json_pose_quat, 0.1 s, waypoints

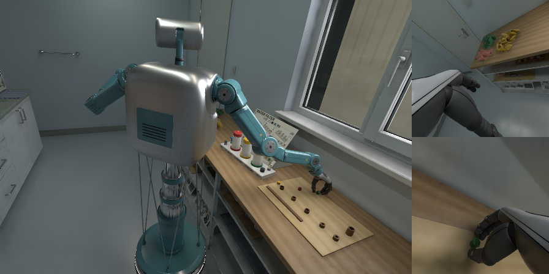R 263 -757 26, -1 0 -100, 28 -96 -1, 29, tips 15 25 124, 24 69 125, 6 69 125. L 329 482 281, 0 0 -100, -100 0 0, 96, tips 15 12 123, 21 -106 124, 4 -106 125. Base. Camera -847 -486 741, 85 31 -43, 38 -92 8
{"right": {"position": [0.263, -0.757, 0.026], "rotation": [0.003, -0.990, -0.142, 0.002], "gripper": 0.029, "thumb": [0.015, 0.025, 0.124], "index": [0.024, 0.069, 0.125], "middle": [0.006, 0.069, 0.125]}, "left": {"position": [0.329, 0.482, 0.281], "rotation": [0.000, 0.707, -0.707, 0.000], "gripper": 0.096, "thumb": [0.015, 0.012, 0.123], "index": [0.021, -0.106, 0.124], "middle": [0.004, -0.106, 0.125]}, "base": [0.000, 0.000, 0.000]}

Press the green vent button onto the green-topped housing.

{"right": {"position": [0.262, -0.756, 0.024], "rotation": [0.002, -0.990, -0.143, 0.002], "gripper": 0.025, "thumb": [0.015, 0.028, 0.124], "index": [0.024, 0.066, 0.125], "middle": [0.006, 0.066, 0.125]}}
